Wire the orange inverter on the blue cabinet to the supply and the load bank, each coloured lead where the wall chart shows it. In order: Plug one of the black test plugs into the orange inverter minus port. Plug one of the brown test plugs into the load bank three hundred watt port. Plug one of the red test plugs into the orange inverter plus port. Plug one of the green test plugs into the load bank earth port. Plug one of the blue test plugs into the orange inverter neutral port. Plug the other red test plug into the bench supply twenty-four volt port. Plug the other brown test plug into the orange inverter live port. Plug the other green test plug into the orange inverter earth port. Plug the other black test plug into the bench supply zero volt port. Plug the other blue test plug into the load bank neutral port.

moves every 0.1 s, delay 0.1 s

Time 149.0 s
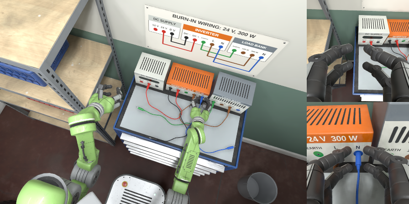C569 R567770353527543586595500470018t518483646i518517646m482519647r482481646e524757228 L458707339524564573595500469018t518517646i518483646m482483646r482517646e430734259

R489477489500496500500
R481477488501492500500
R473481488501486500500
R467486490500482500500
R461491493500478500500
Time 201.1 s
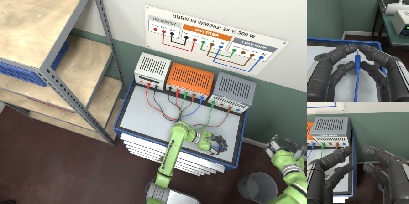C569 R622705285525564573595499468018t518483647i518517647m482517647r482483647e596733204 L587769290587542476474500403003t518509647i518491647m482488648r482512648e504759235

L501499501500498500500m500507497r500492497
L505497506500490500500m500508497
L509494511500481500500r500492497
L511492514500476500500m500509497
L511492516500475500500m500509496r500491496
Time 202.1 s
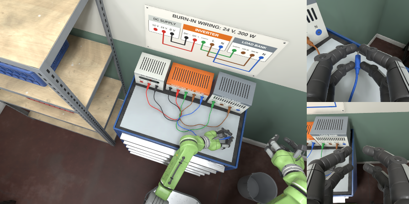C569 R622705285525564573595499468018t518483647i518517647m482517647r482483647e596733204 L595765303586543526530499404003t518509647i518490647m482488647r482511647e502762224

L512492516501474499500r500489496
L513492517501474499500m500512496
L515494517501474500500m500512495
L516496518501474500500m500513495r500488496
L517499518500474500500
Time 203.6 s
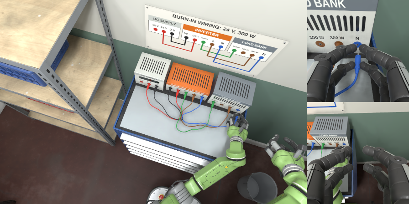C569 R622705285525564573595500468018t518483647i518517647m482517647r482483647e596733204 L613771329533543584593500464003t518509647i518490647m482488647r482511647e528756235

Lm500517492r500486493
Lr500485493
L501499504500498500500m500518492
L503498511500495500500
L505498514500494500500
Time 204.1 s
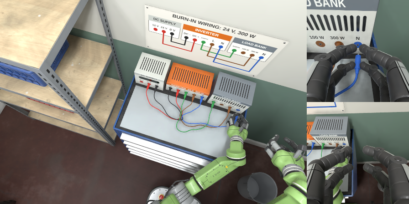C569 R622705285525564573595500468018t518483647i518517647m482517647r482483647e596733204 L613771330531543585594500466003t518509647i518490647m482489647r482511647e529756235

L504499512500496499500r500484493
L503499509503499498500m500519491
L501499507506500497500
L501499505507500498500
L501499505505500498500m500519491r500483493
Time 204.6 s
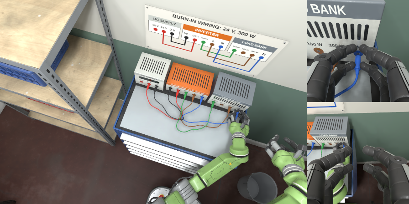C569 R622705284525564573595500468018t518483647i518517647m482517647r482483647e596733204 L615770335528538588595499470003t518509647i518490647m482489647r482511647e533754238

L501500504503500499500t500506500i500495500m500514492r500489493
L499499501502500499500t500510500i500490500m500508493r500495494
Lm500506494r500496495
L499499499m500505495r500497496
Lm500503497r500498498
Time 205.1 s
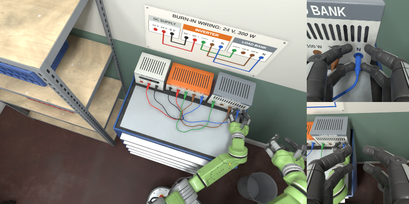C569 R622705285525564573595500468018t518483647i518517647m482517647r482483647e596733204 L615771336528535589595500470021t518519647i518482647m482489644r482512644e533755238

Lm500502498r500499499
Lm500501499r500500501
Lm500500501r500501501
Lm500499502r500502502
L499499499m500498502r500504502
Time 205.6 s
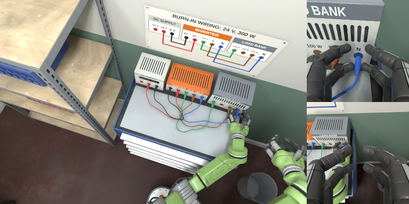C569 R622705285525564573595500468018t518483647i518517647m482517647r482483647e596733204 L615770336528534590595499470023t518519647i518481647m482487644r482514644e533755238

Lm500497501r500505502
Lm500497501
Lm500496502
hold
hold
Lm500499500
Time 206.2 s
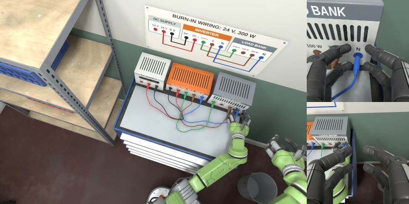C569 R622705285525564573595500468018t518483647i518517647m482517647r482483647e596733204 L615770336528534590595499470023t518519647i518481647m482481647r482519646e533755238

hold
L498499499
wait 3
L495501495495503502500
L493503491492506503500t500497500i500503500m500503500r500498500
L494501492494505502500t500496499i500505499m500504499r500497499
L497500496497502501500t500491496i500514495m500513495r500488496
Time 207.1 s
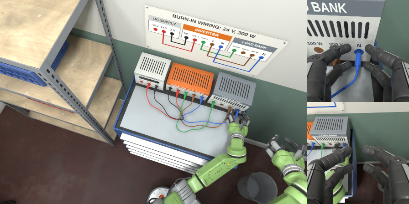C569 R622705285525564573595500468018t518483647i518517647m482517647r482483647e596733204 L614771334531540586594500466022t518519647i518481647m482481647r482518646e530755237

Lt500499499i500502499m500501499r500499500
Lt500495499i500507498m500507498r500494498
Lt500503502i500494502m500495502r500504502
Lt500499502i500500502m500500502r500499502
Lt500498501i500500502m500500502
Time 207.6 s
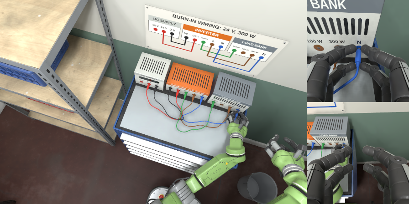C569 R622705285525564573595500468018t518483647i518517647m482517647r482483647e596733204 L614772333532543585593500464007t518512645i518490645m482489644r482512644e530755237

Li500503501r500497501
Lt500495500i500505500m500504500r500495500
Lt500496500i500505500m500504500r500495500
Lt500496500i500505500m500504500r500497500
Lt500499500i500501500m500501500r500497499
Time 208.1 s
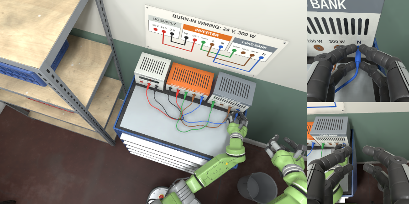C569 R622705285525564573595500468018t518483647i518517647m482517647r482483647e596733204 L614771333532542585593500464000t518508646i518492647m482490647r482510647e530755237

Lt500493496i500511494m500512494r500487493
Lt500483490i500525485m500526485r500473484
L500499500t500479488i500530481m500531481r500468480
L502498500502500503500t500473482i500538471m500540471r500459470
L503498502504500509500
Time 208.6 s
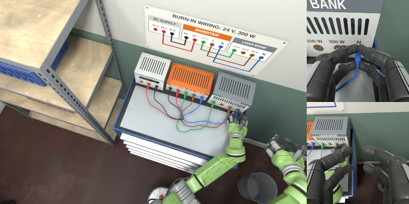C569 R622705285525564573595500468018t518483647i518517647m482517647r482483647e596733204 L614772333532543585593500464000t518505645i518495645m482491646r482508646e530755237

L504499504505500514500
L505500505506500516500r500460471
Lt500474483
L501499507500500496500
L498499509495500485500
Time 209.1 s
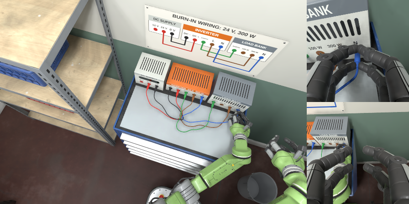C569 R622705284525564573595500468018t518483647i518517647m482517647r482483647e596733204 L615772333524542588591521465000t518504645i518495645m482491645r482507646e535752238

L497498510494500481500
L497499509494500481500
L497499508494500481500
L499499508
L502497507502500502500
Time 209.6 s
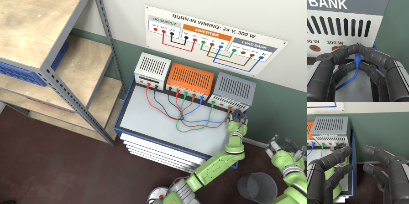C569 R622705284525564573595500468018t518483647i518517647m482517647r482483647e596733204 L614772335536543583593491464000t518504645i518495645m482492645r482507645e530755238

L503494503505500510500m500535475r500466475
L501494499505500508500m500535475
L500494498503500504500
hold
Lm500536474
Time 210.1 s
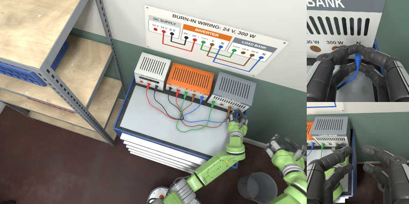C569 R622705285525564573595500468018t518483647i518517647m482517647r482483647e596732204 L615773335533543584593499464000t518504645i518495645m482495644r482503644e531754238

hold
Lr500464473
Lt500477485i500534475m500533477r500468477
L499495499t500491494i500517489m500516490r500485490
Lt500509500i500494499m500495500r500507500
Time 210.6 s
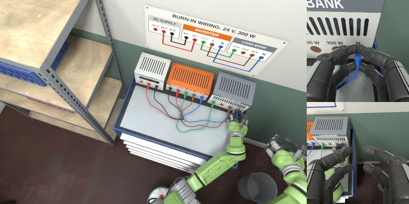C569 R622705285525564573595500468018t518483647i518517647m482517647r482483647e596733204 L615772335533543584593500464000t518504645i518495645m482494645r482504644e531754238

Lt500515502i500486502m500486502r500515502
Lr500517502
Li500490502m500488502r500515502
Lm500495501r500505501
Lm500499500r500500501
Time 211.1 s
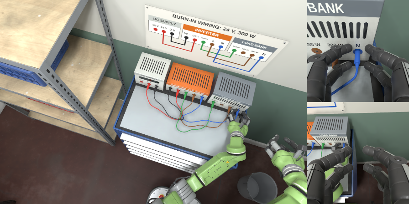C569 R622705285525564573595500468018t518483647i518517647m482517647r482483647e596733204 L615771334533542584593500464022t518519647i518482647m482480647r482522646e531754238

Lr500497500
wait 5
L499499499
hold
hold
hold
L498497498
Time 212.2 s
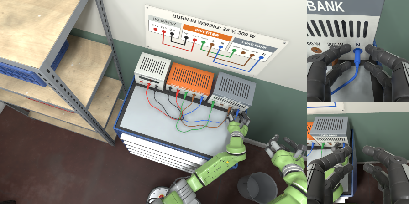C569 R622705285525564573595500468018t518483647i518517647m482517647r482483647e596733204 L615771334533543584593500464023t518520647i518481647m482480647r482520647e531754238

L498493498
L498493498
L499496498
hold
hold
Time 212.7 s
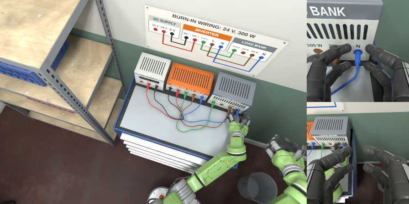C569 R622705285525564573595500468018t518483647i518517647m482517647r482483647e596733204 L614770334533543584593500464023t518520647i518481647m482480647r482520647e531754238

hold
L492483492t500498499i500502499m500502499r500498499
L483467484500499500500t500496498i500505498m500506498r500494498
L470458481499499500500t500501500i500499500m500500499r500500499
L459460484497499501500t500513501i500487501m500488501r500513501
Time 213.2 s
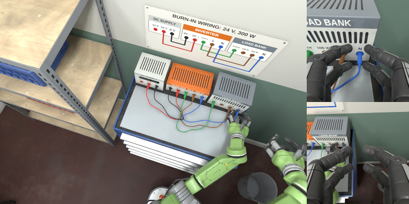C569 R622705285525564573595500468018t518483647i518517647m482517647r482483647e596733204 L610761330532543584593500464018t518517646i518484645m482483645r482516645e529754236

L450460488496499502500t500520501i500479501m500479501r500521501
L446460490495499502500t500516500m500482501r500518501
L443461491495498502500
L442460490495498502500
L441460490495498502500i500498500
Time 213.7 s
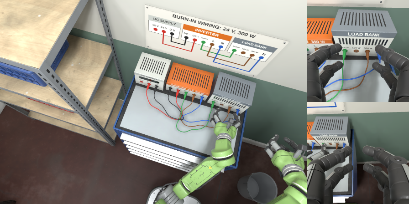C569 R622705285525564573595500468018t518483647i518517647m482517647r482483647e596733204 L585742324530549582594499466058t518537646i518464646m482463647r482537647e517754232

L441460490494499503500
L441461490494499503500e490486505
L441460490494498502500e491485509
L441461490495498502500
L441461491495498503500
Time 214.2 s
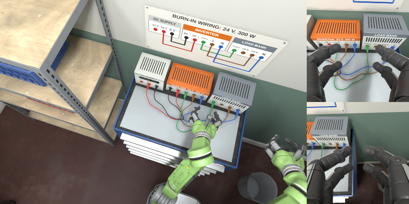C569 R622705285525564573595500468018t518483647i518517647m482517647r482483647e596732204 L555722319528557577594499467059t518538646i518462646m482462647r482538647e510748232

L442461490494499503500
L445462490494499502500e488471514
L463475493
L484489497
L498499499499499501500
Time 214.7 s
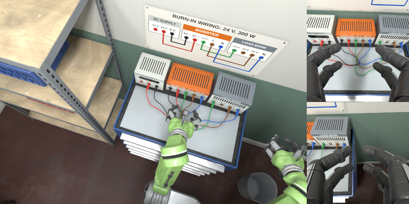C569 R622705285525564573595499468018t518483647i518517647m482517647r482483647e596732203 L531707315525563573595499468060t518538646i518462646m482462647r482538647e504736237

hold
L500499499
hold
hold
hold
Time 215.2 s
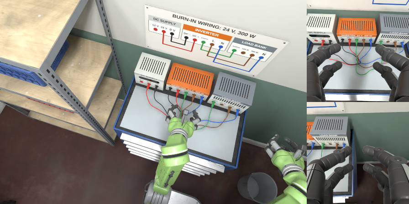C569 R622705285525564573595500468018t518483647i518517647m482517647r482483647e596732203 L532707315524564573595500468060t518538646i518462646m482462647r482538647e504735237

hold
hold
hold
hold
hold
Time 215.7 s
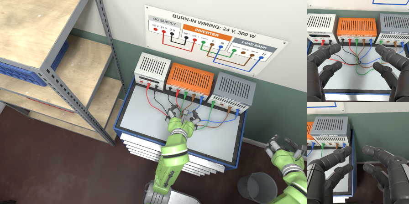C569 R622705285525564573595499468018t518483647i518517647m482517647r482483647e596732203 L532707315524564573595500469060t518538646i518462646m482462647r482538647e504735237

hold
hold
hold
hold
hold
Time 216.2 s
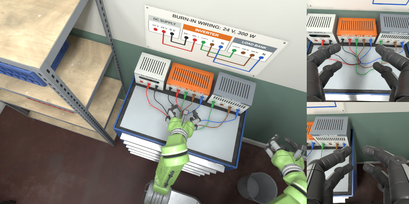C569 R622705285525564573595499468018t518483647i518517647m482517647r482483647e596732203 L532707315524564573595500469060t518538646i518462646m482462647r482538647e504735237

done
